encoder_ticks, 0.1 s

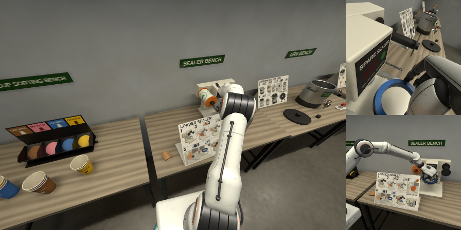R joints 31 47 70 -49 39 75, 738 -473 162, 28 3 -96, 10 -100 0, 79, tips 22 -3 177, 22 132 178, 9 64 89, -14 61 79, -31 59 72. Torso joints 556. Base. Camera 24 137 829, 72 -15 -67, -21 -98 0
2405,2583,2843,1494,2494,2907,79,22,-3,177,22,132,178,9,64,89,-14,61,79,-31,59,72,556,0,0,2048

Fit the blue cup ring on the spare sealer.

2405,2587,2843,1492,2490,2912,64,22,17,179,23,113,180,9,64,89,-15,60,79,-30,59,72,556,0,0,2048
